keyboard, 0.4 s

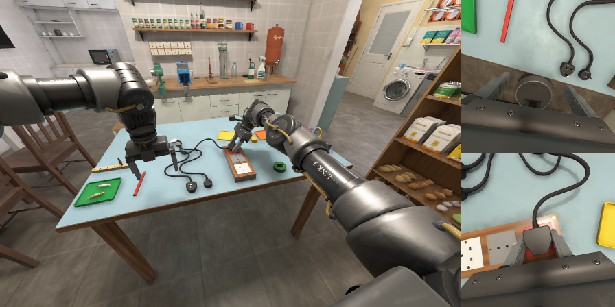R 13 447 673, -50 87 -8, -26 -6 96, 49. L -249 359 390, 0 100 0, 94 0 33, 110. Camera 498, 0 59 81, 100 0 0

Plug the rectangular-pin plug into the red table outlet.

R> r24 s1 k1 e2 l1 z12 L> w1
